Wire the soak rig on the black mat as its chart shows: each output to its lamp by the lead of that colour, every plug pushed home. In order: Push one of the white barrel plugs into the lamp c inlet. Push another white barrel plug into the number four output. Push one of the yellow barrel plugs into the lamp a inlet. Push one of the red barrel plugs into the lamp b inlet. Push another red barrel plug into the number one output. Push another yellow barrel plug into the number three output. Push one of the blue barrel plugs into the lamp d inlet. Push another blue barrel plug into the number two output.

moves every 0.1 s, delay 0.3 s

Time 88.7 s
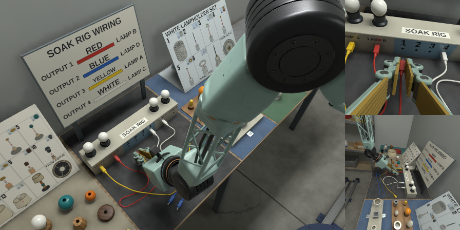C550 R468720384447562558573500568012e538552330

R500500501
hold
hold
hold
R496500504
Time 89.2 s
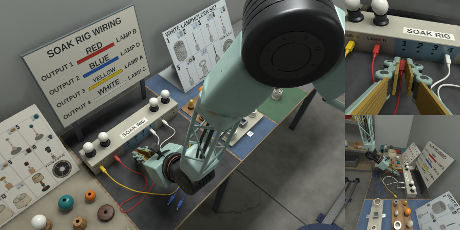C550 R467721385446562557572500569012e538552333

R492500508
R490501510
R490501510
R492501509
R494501507
R494500506500500501500
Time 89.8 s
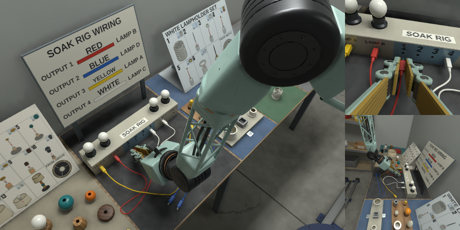C550 R464721388446562557573500569012e538554335

R494500507
R493500508
R492500509
R493500508
hold
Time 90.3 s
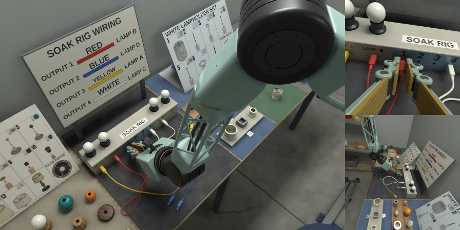C550 R461721391446563556573500569011e538554337

R495500505
hold
R495500505
R498500502
R501500499
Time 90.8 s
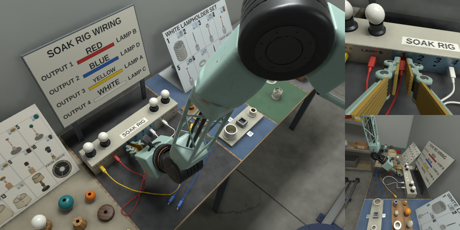C550 R460721392447564556573500569011e538554338

R502500499
hold
hold
R502500499500500500514
R502500499500500500507
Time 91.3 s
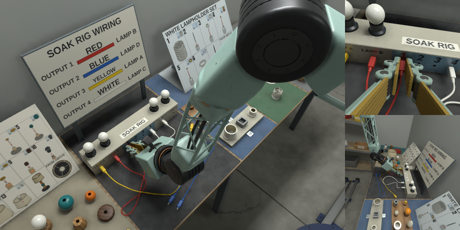C550 R461721392446562557572500569011e538555337

hold
hold
R502497498
R505491495
R513483492500502500500
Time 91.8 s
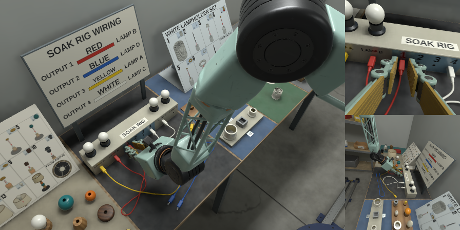C550 R461721392446562557572500569021e538555337

R524476492500506500500
R537478501500513500500
R548487514501521500500
R555498525501527499500
R558500528501529499500
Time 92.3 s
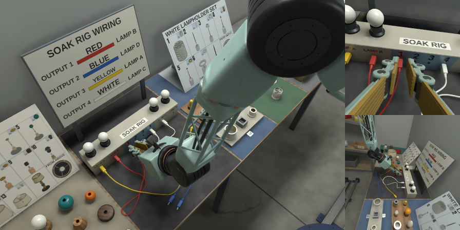C550 R468713389448562559576501565019e542545333

R558500529502530499500
R558500529502531498500
R556503530502531498500
R554505530501531498500
R543511526501527498500
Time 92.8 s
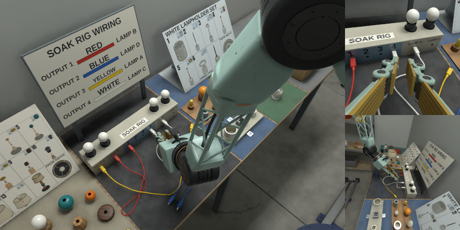C550 R497711402478562575596502526019e542544333

R525516520501519498500
R509516512501512498500
R503512507501507498500
R501506503
R500502501501501500500
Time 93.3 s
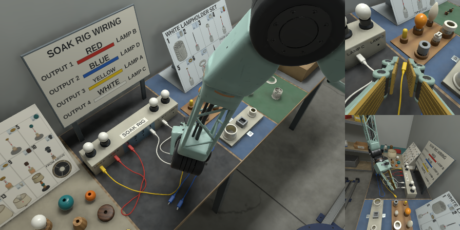C550 R517716414511562578599501485019e540552341

hold
hold
R502506507500501500500
R504512513
R504516514500501500500
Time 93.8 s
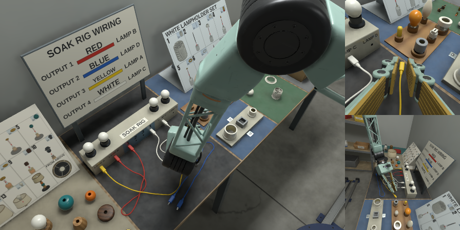C550 R517718416515561578598500481019e539554341

R502513510
R501511505
R501511502
R500508500500500500500
R500505500
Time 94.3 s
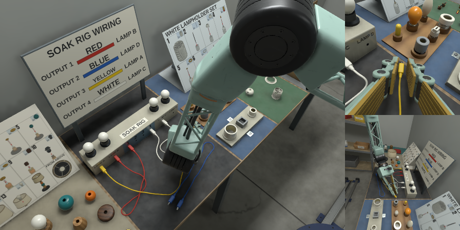C550 R518724421517561578598500479019e537560346

R500502500
hold
hold
R500500500500500500481
hold
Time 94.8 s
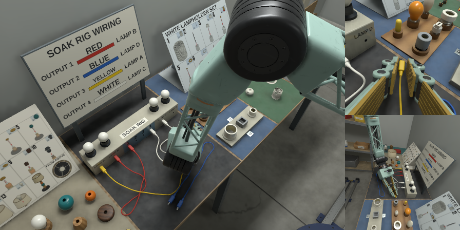C550 R519727421517561578598500479019e536563347

hold
hold
hold
hold
R500495499
R500487498
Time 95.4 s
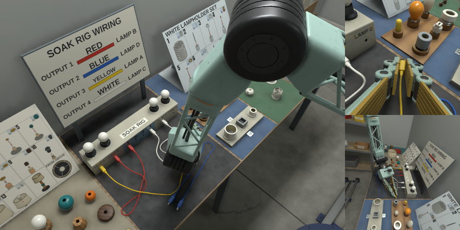C550 R519727421517561578598500479012e536563346

R498476496
R496467493499498500500
R489467487500493500500
R479475479500484500500
R470488475501478500500
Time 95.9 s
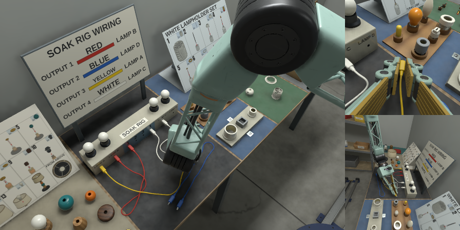C550 R517717419514561578598500482011e539554344

R468497474501475500500
R468502474500474500500
R469503474499473500500
R469503474499473501500
R468504475499473501500
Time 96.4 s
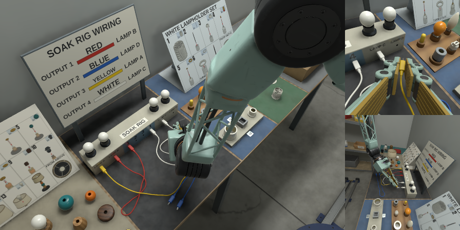C550 R504712407487560579599499516011e542546335

R466507479499473501500
R466512486498474501500
R471516496498478501500
R480516504498485501500
R489513508498491501500
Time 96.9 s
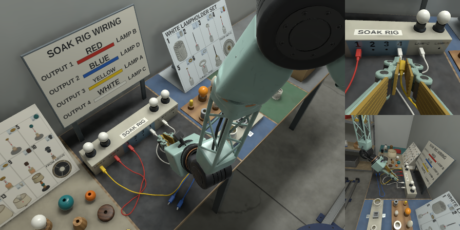C550 R486716396453560564580498560011e542547337

R494509507
R497505505499498501500
hold
R500501501
hold
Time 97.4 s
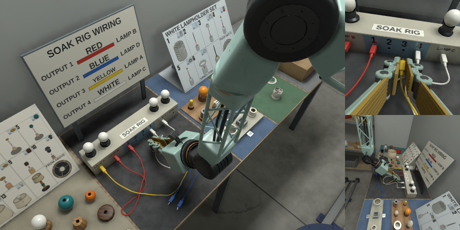C550 R481720398446561558573500569011e541551345

hold
R496501504
R492501508
R490502510
R490500510
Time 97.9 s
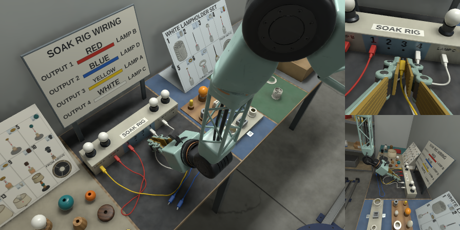C550 R480721399445561558573500569011e541552346

R491500509
R493500507
R494500506
R494500507
R493500509
